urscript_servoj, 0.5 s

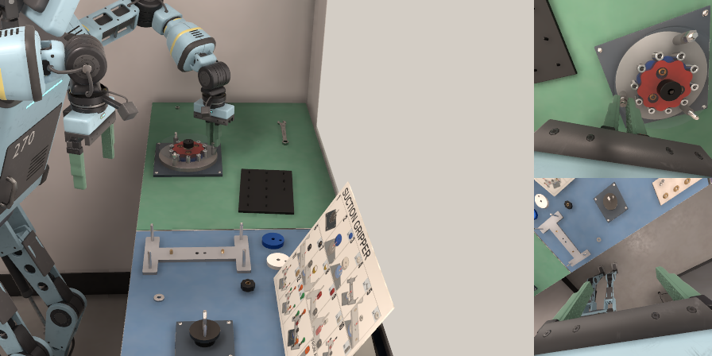R joints -1 136 35 96 132 -91 29, 435 -345 390, 0 0 -100, 0 -100 0, 110. L joints -34 114 31 107 97 -62 -71, 429 430 66, 0 0 -100, -98 21 0, 12. Torso joints 459. Base. Camera 986 -1413 1047, -18 85 -50, 97 23 4
servoj([-0.0113, 2.3654, 0.6108, 1.6751, 2.3107, -1.5891, 0.5012]) # right
rq_move(0) # right
servoj([-0.5982, 1.9880, 0.5454, 1.8656, 1.6950, -1.0829, -1.2312]) # left
rq_move(226) # left
set_torso([0.459])
set_base([0.000, 0.000, 0.0000])

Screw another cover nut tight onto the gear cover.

servoj([-0.0151, 2.3664, 0.6102, 1.6753, 2.3104, -1.5869, 0.5011]) # right
servoj([-0.6336, 1.9736, 0.5914, 1.8656, 1.6689, -1.1070, -2.3744]) # left
rq_move(254) # left
set_base([0.000, 0.000, -0.0001])
